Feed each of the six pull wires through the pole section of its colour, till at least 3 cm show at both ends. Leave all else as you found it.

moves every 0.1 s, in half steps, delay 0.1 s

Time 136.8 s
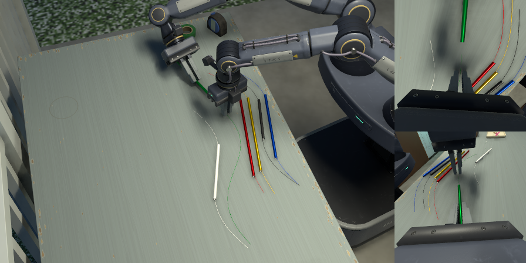C554 R496794517548554431418500443008e542738571 L518796487500600500582500557008e595719484

R504496498 L504498498
hold
hold
L504506498500496500500
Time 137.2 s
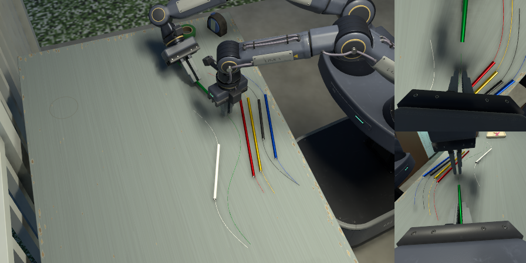C554 R496794517548554431418500443008e542738570 L519796486500600500582500557008e595719484

L504512498500492500500
L504516500
L502512500
L504508500
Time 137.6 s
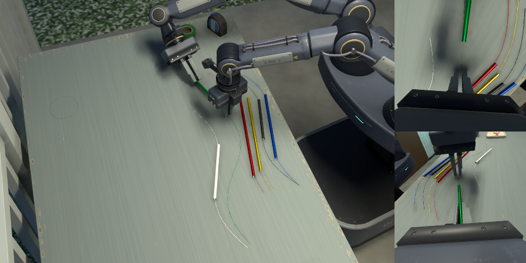C554 R496794517548554431418500443008e542738570 L519798486500600500580500560008e595720484

L504504500500500500497
hold
L502504500500500500500
hold
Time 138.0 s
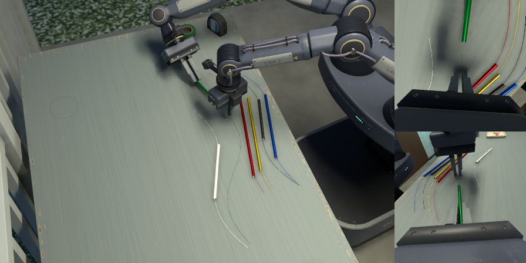C554 R496794517548554431418500443008e542738570 L519799486500600500580500560008e595720484

L502504498
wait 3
R504498498
R507500489500498500500 L502498498
R508502483500496500500 L502492498
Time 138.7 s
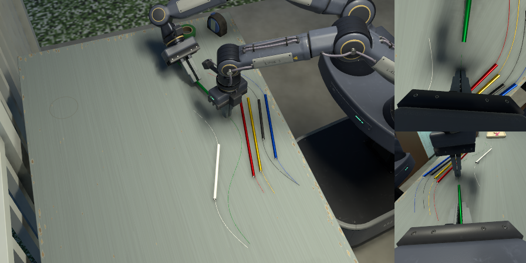C554 R496794517548554431418500443008e542738570 L519799486500600500580500560001e595720484

R510504479500496500500 L500486498
R510504481500496502500 L498484498
L498488498
R506500495500498500500
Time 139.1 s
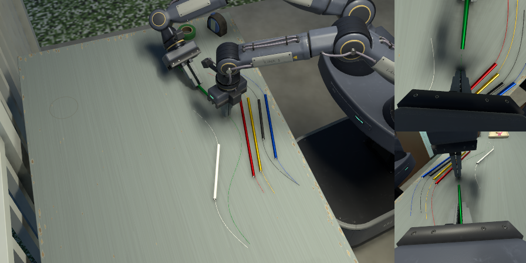C554 R498795513550554433420500440008e541738568 L518797486500600500580500560001e595720484

R504498500
hold
hold
R502496496
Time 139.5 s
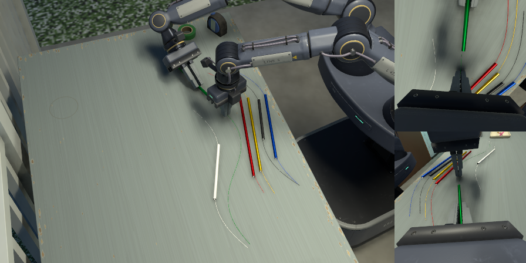C554 R498796512551554433420500440008e541738568 L518797486500600500580500560001e595720484

R501496492
R505498489
R509498489
R513498487
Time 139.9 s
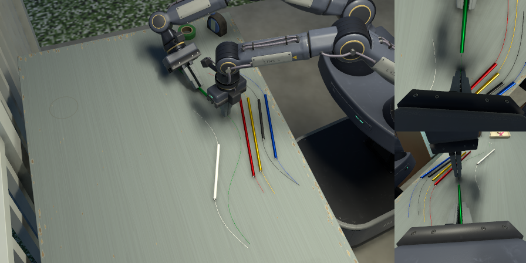C554 R498796511551554433420500440008e541739567 L518797486500600500580500560001e595720484

R514498484 L502498500500500500507
R518498480
R523498475
R523498473
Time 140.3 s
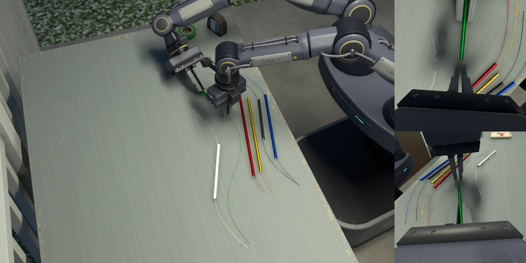C554 R501796507551554433420500440008e542736567 L518797486500600500580500560007e594720484

R522496478
R514498484
hold
R504498500
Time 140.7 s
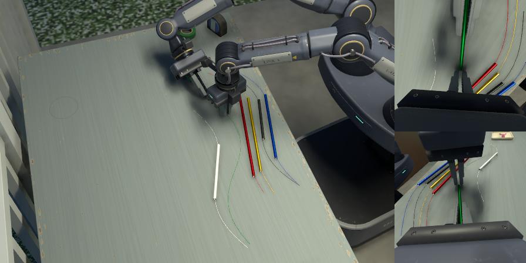C554 R504795503551554433420500440008e543732566 L518797486500600500580500560007e594720484

L504498500
L508490495
L509480489502500502500
R502498500 L513476468505498506500
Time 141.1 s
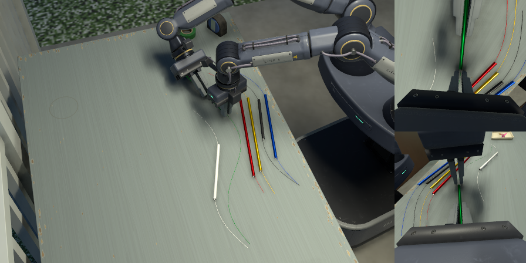C554 R504795503551554433420500440008e543732566 L518796485500600500580500560007e595720484

L514480448511496511500
R505498493 L508488429518494518500
R509498487500498500500 L501494415525494523500
R510498483 L496498410529492527500
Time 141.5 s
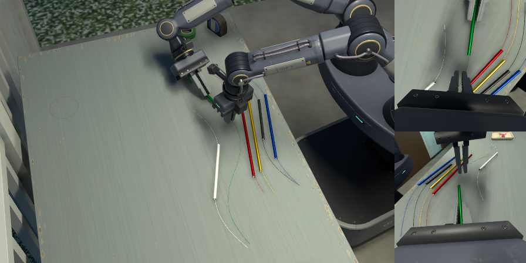C554 R504795503551554433420500440008e543732566 L520792474491599509578502562007e600712476

R508498485500496500500 L494498410529492529497
R508498485 L496498412529492527500
R509498487 L496496412529492527500
R509498491500498500500 L496496408529490527500
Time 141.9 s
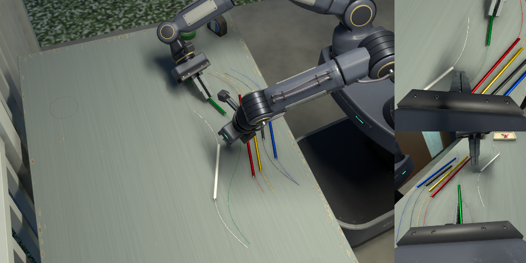C554 R506795500552554434422500438008e543733564 L518792458474593526575503566002e605707457

L496496412527492527500
L496496410527492529500
L496494412529492527500
L496494406529492527500
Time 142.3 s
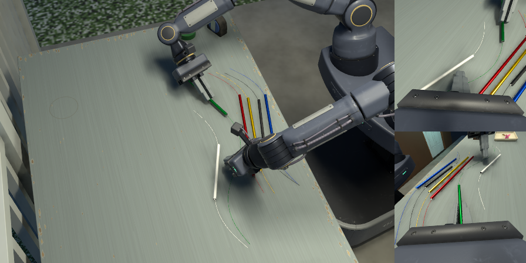C554 R506795499553554435422500437008e543732563 L517792438452577543569503572000e611711437

L496494410529492527500
L497498418525492525500
L500500424522494522500
L499512440513496513500
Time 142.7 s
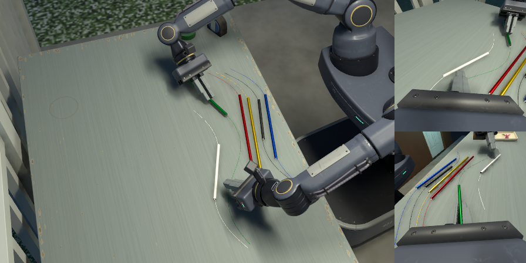C554 R506795499553554435422500437008e543732563 L516791419438558553565501576000e616721420

L501522456505498506500
L500516480
hold
L502498502
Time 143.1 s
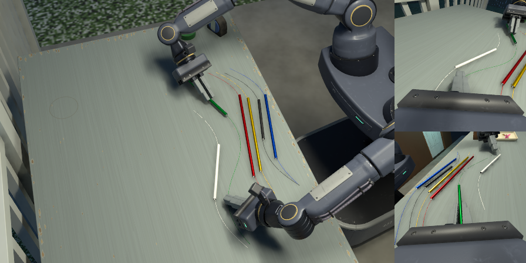C554 R506795499553554435422500437008e543732563 L516794411435553554564500577000e616730415

hold
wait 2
R500500502 L500498502
hold
L500498504
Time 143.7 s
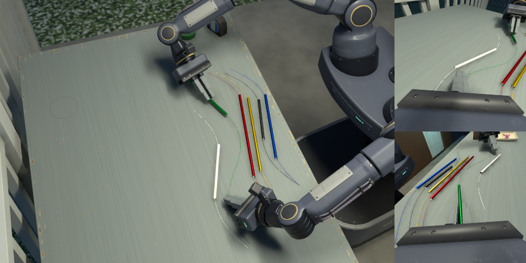C554 R506795499553554435422500437008e543733563 L516794411435553554564500577000e616730415

hold
hold
L502498500
L502502500
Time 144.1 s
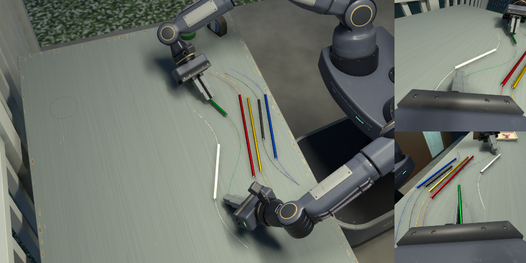C554 R506796499553554435422500437008e543733563 L515794412435553554564500577000e616730415

L504510500
L504514500
L504512502
R511496489500502502500 L502508502
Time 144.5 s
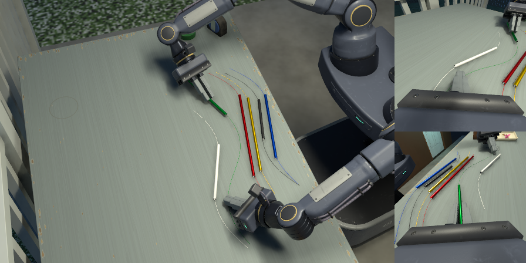C554 R506796499553554435422500437008e543733563 L516796411435553554564500577000e616731414

R526492465504506504500
R540490443505516506500
R547492432504526504500
R546494441504536502500
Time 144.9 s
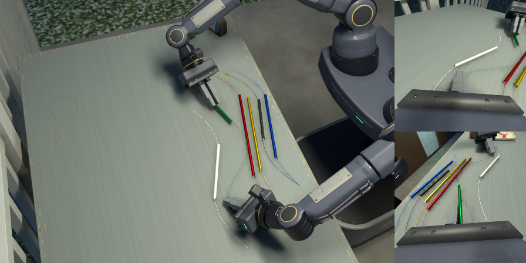C554 R511795492548557433419500441008e546726563 L516797411434553554564500577000e616731414

R541496451502540502500
R533496466500540502500
R531498468500540500500
R527498471500538500500
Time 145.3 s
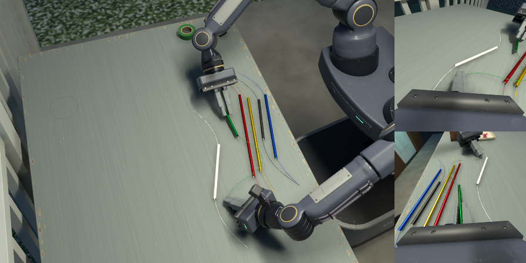C554 R520794481526558423405500468008e553714565 L516797411434552554564500577000e616732414

R527498471500540500500
R525498469500540500500
R522498465500540500500e510490515
R519498456500540500500
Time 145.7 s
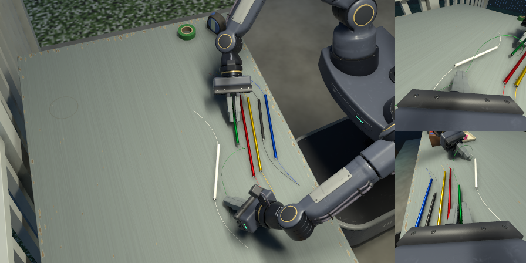C554 R525794474504558419400500496008e558707568 L516797411434552554564500577000e616732414

R514500446500540502500
R507500431500532500500
R491500415500522500500
R475500400498508500500
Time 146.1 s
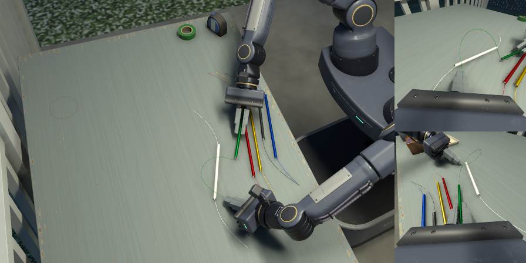C554 R527794462484558420402500521008e556711569 L516797412434553554564500577000e616732414

R467500399496492502500
R466498413494484503500
R475502434494484503500 L502504502
R483508456494488501500
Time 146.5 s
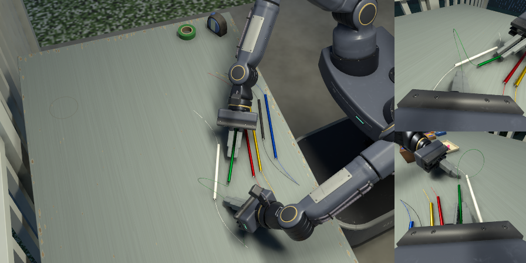C554 R520795442487556418401500516008e556713548 L516797411434552554564500577000e616732414

R489510469496492500500
R494510479498494500504
hold
hold
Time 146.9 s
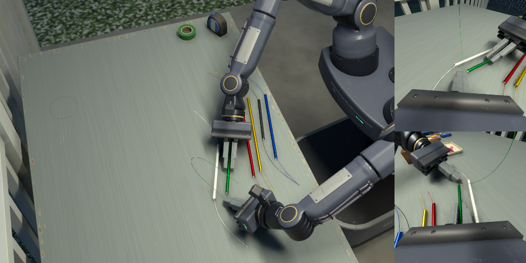C554 R518797436492554416400501510008e555718540 L516797411434552554564500577000e616731414

hold
hold
hold
hold
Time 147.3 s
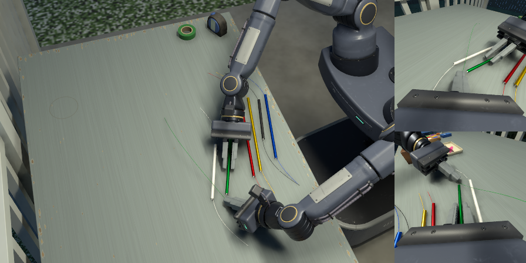C554 R518797436492554416401500510012e555718540 L516797411434552554564500577000e616732414

hold
hold
hold
hold
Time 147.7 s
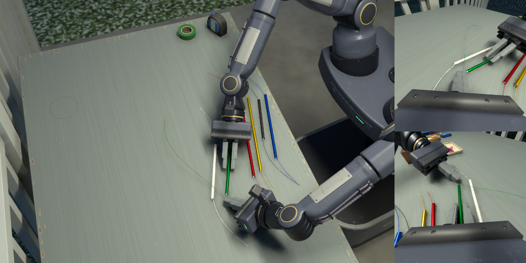C554 R518797436492554416401500510012e555718540 L516797411434552554564500577000e616732414

hold
hold
hold
hold
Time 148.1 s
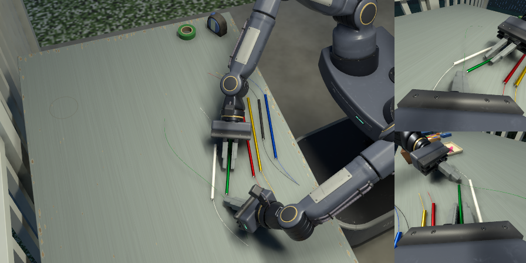C554 R518797436492554416401500510012e555718540 L516797411434552554564500577000e616732414

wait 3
R502500500
R502502500500500502497
hold
R502500502500500500500
hold
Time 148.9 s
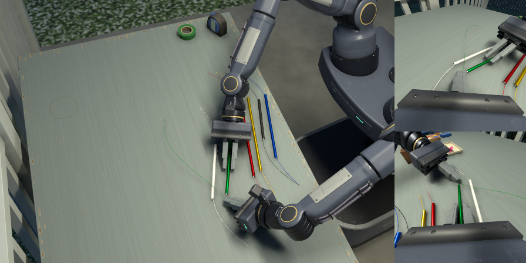C554 R518797436491554416401500510009e555718540 L516797411434552554564500577000e616732414

R500500502500500500497
hold
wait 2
R500496504
R501474510
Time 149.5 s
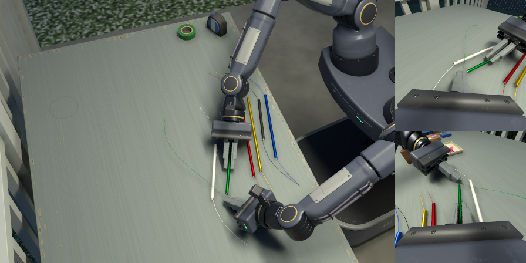C554 R518797436491554416401500510008e555718540 L516797411434552554564500577000e616732414

R504450522
R508452551502502500500 L502498502
R511470583504506500500 L502492502
R512486607506508497500 L502486502
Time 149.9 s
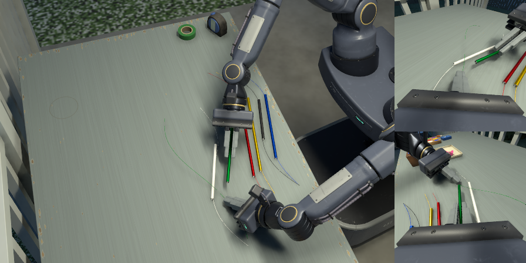C554 R519790441491555417401500511008e558711544 L516797411434552554564500577000e616731414

R515490615506508497500 L502478504500500500509
R517494615506508499500 L500470504
R515494619506508499500 L495464507
R515496615506508497500 L482474518498498500500
